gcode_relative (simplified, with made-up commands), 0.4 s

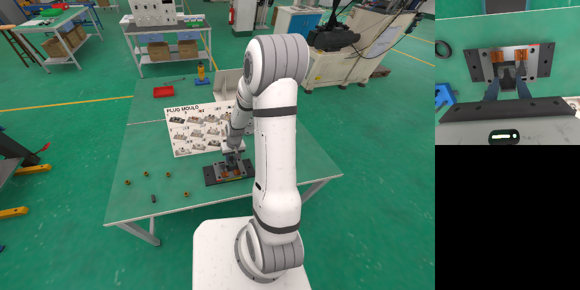R 472 31 923, 1 1 -100, -14 99 0, 36. Base. Camera 1 143 1601, 64 -5 -76, -8 -100 0

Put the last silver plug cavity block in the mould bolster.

G91 G1 X2.8 Y-18.5 Z-25.8 A-0.2 B0.0 C-0.3 S25.9
